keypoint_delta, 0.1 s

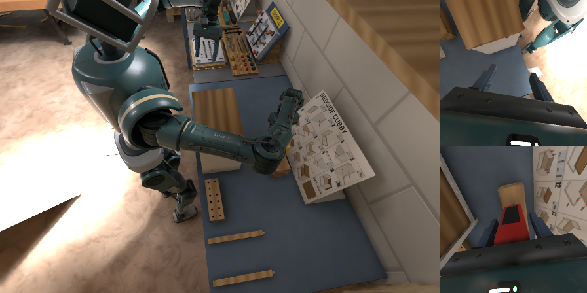R 262 730 530, 0 100 -4, 98 1 22, 65. L -58 537 802, -13 94 -32, -92 1 39, 70. Base. Camera 1712, 1 85 53, 100 -1 0

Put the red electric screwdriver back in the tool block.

R500500500496499499505499501 L500500500 B500500500
